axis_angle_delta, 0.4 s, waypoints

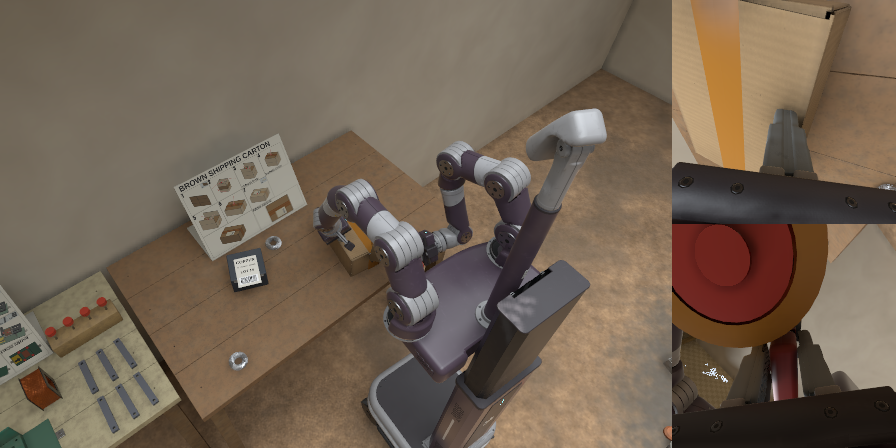R 257 56 219, 14 99 -3, -52 5 -85, 29. L 487 107 120, 18 -40 -90, 15 91 -38, 0. Base. Camera -360 692 1494, 52 -34 -78, -56 -83 -1

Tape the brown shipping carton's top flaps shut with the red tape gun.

right position: 1.0 -0.2 -1.8; rotation: 0.27 0.91 -0.32 1.3; gripper: 1.5
left position: 0.0 0.0 -0.5; rotation: 0.87 0.47 -0.13 0.5
base: 0.0 0.0 0.0
